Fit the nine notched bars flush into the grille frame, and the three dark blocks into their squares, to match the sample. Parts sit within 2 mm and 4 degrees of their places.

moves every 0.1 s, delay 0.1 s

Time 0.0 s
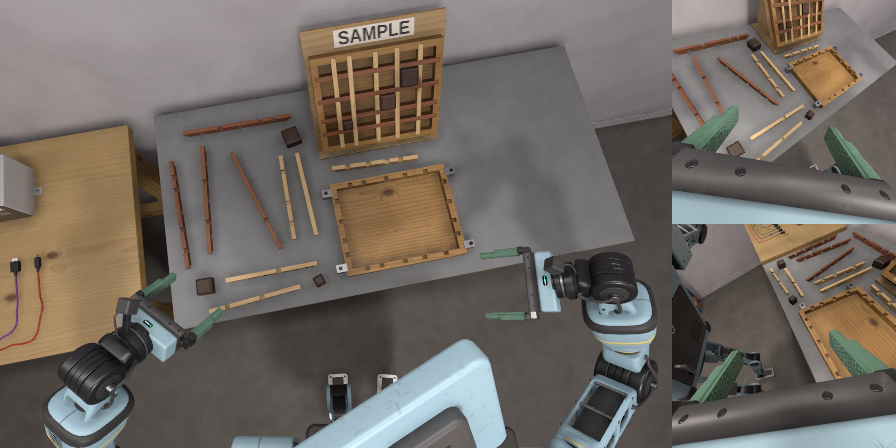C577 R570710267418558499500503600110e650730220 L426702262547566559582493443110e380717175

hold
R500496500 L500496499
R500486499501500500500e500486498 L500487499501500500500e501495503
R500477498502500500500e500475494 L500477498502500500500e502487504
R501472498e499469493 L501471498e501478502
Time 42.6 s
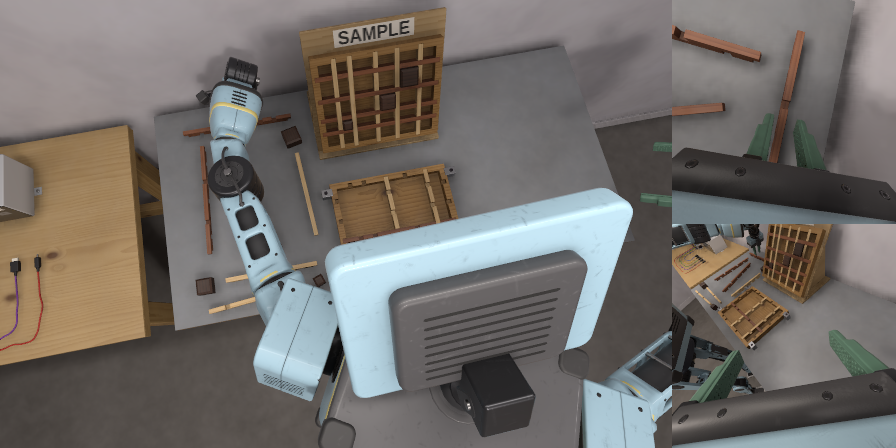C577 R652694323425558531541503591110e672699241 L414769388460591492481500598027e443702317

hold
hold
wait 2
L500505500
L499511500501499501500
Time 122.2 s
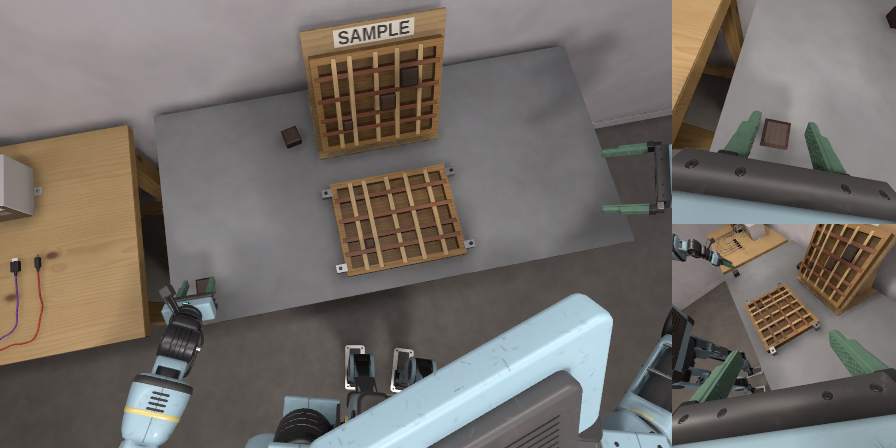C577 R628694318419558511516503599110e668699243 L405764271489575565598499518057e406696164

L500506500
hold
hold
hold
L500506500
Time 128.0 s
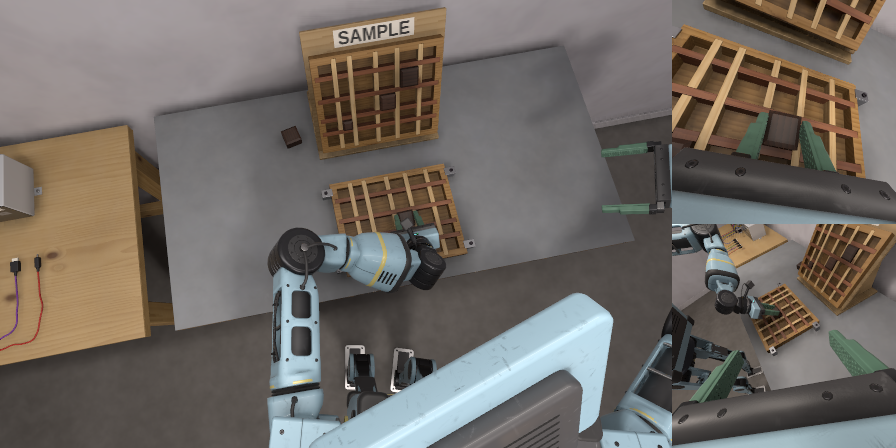C577 R628694318419558511516503599110e668699243 L542767318492569571598491520041e475699279

L501507501491500506500
L500507500494500504500
L500507500497500503500
L500508500498500502500
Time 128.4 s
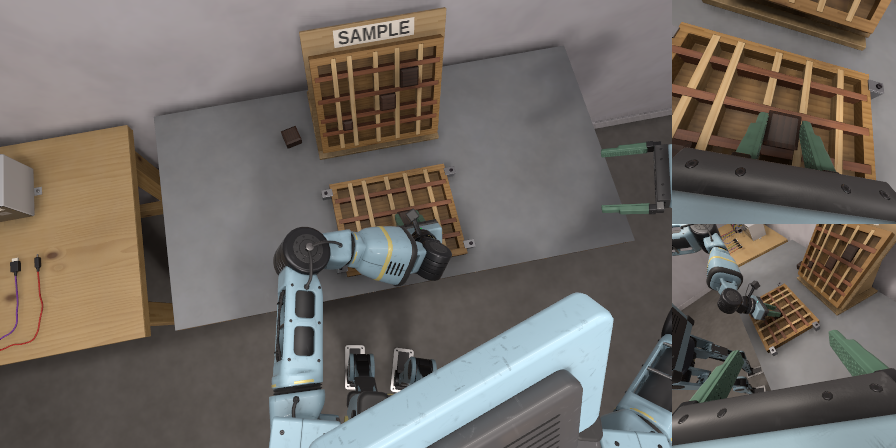C577 R628694318419558511516503599110e668699243 L542770318488575565598499520041e478699279

L500507500
L500505500
L500504500
hold
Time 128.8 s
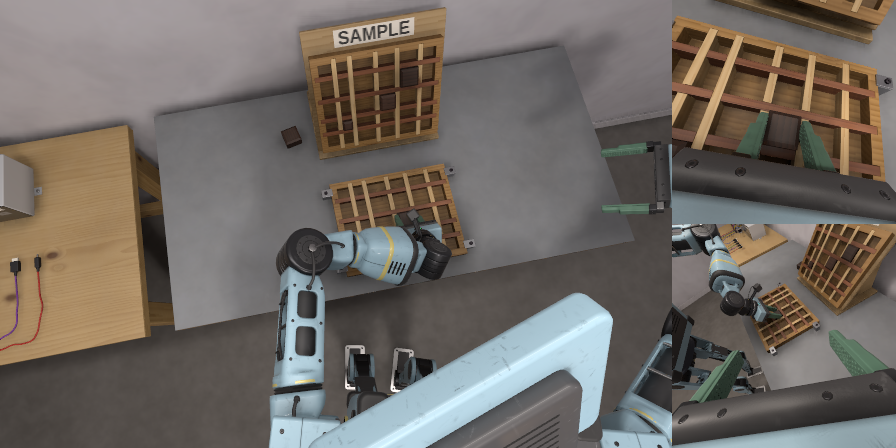C577 R628694318419558511516503599110e668699243 L542772318487575565598500520041e479700279

hold
hold
L500501500500500500512
hold
hold
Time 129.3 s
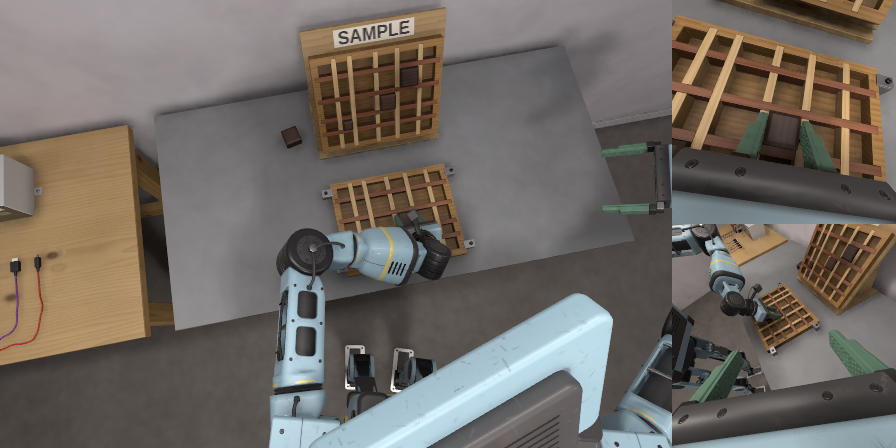C577 R628694318419558511516503599110e668699243 L542772318487575565598500520053e479701279

hold
L499497500
L499491500e499491502
L500482500
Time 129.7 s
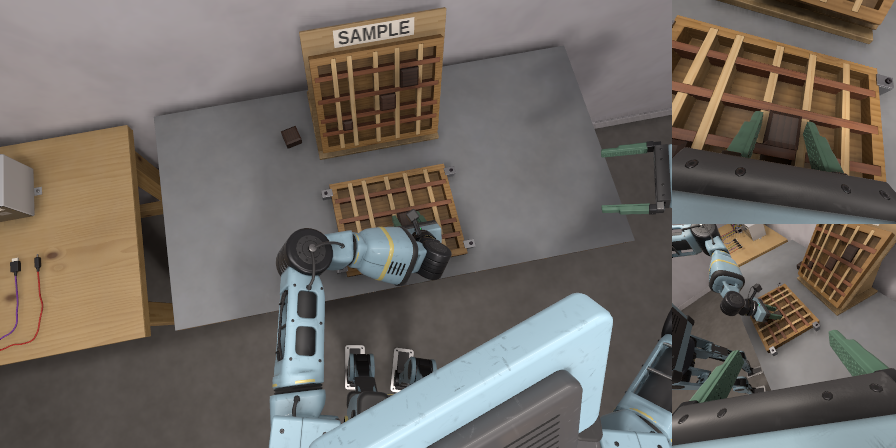C577 R628694318419558511516503599110e668699243 L542771318487575565598500520053e479699279

L500473499
L498470496
L496474492
L494483491
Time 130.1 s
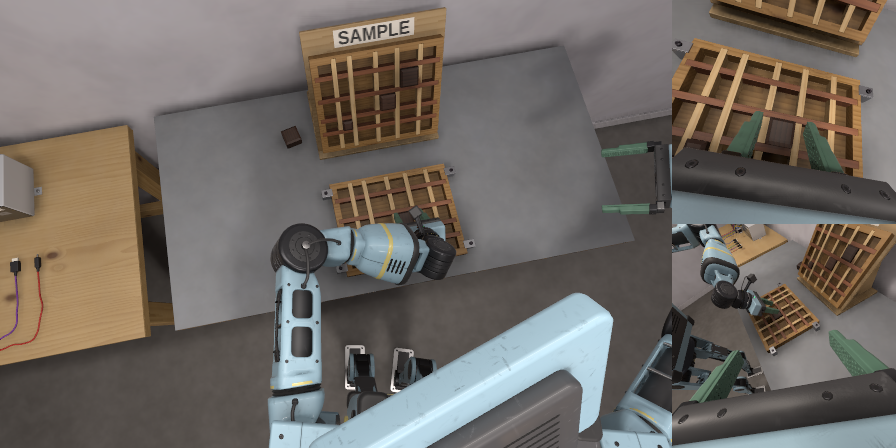C577 R628694318419558511516503599110e668699243 L541759316487575565598500520053e476692280

L495492492
L497497495
L499500498
hold
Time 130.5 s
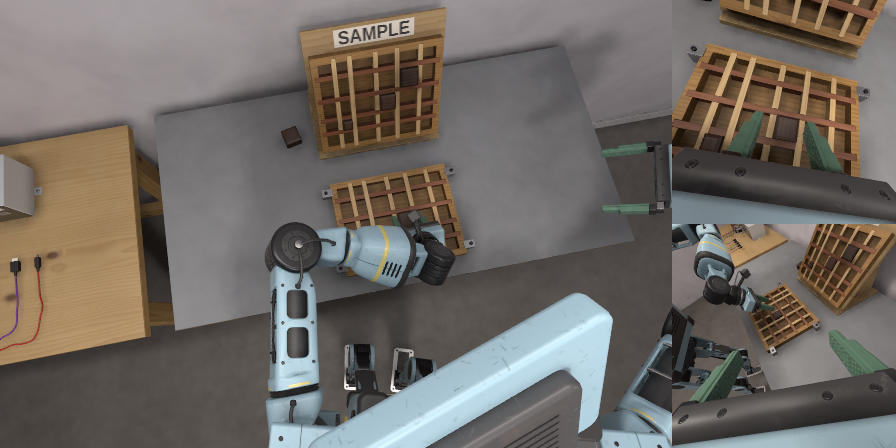C577 R628694318419558511516503599110e668699243 L540757314487575565598500520053e474691280

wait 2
B501502496
B502508486
L499500500 B504516471
B506523458
